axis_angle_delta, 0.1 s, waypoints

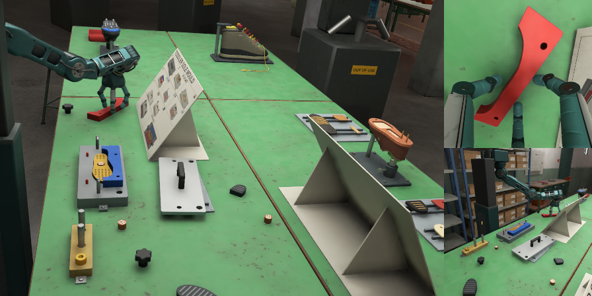R 476 -360 27, 0 0 -100, -53 -85 0, 63, tips 0 -40 153, 34 20 153, -34 20 153. Base. Camera -1311 -400 746, 87 -22 -44, -19 -98 11

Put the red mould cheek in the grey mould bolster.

position: 0.0 0.0 -0.3; rotation: -0.75 -0.52 0.42 0.7; gripper: 6.3; thumb: 0.0 0.0 0.0; index: 0.0 0.0 0.0; middle: 0.0 0.0 0.0
base: 0.0 0.0 0.0
